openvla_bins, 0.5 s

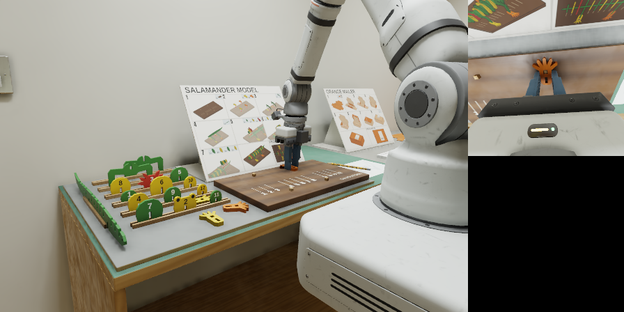R 178 28 953, -3 97 24, 80 -13 59, 22. Base. Camera 293, 2 -97 -24

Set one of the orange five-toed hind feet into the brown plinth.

128 129 128 128 126 128 77 128 128 128
